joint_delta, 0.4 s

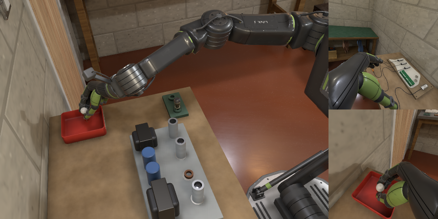R joints 99 15 -110 43 -121 70 -48, 764 -254 75, 60 8 -80, 14 -99 0, 13, tips 15 31 124, 24 58 126, 6 59 125, -10 43 56, -22 42 51. L joints 152 74 -97 136 75 -115 138, 363 350 312, 76 -9 -64, -18 -98 -7, 96, tips 15 12 123, 21 -106 124, 4 -106 125, -13 -107 122, -28 -104 102. Torso joints 305. Base. Camera 680 430 686, -16 -70 -70, -96 28 -6

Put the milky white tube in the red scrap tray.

R492502496506495495511487t504525491i497485494m500490496r500500500l500500500 B500500500
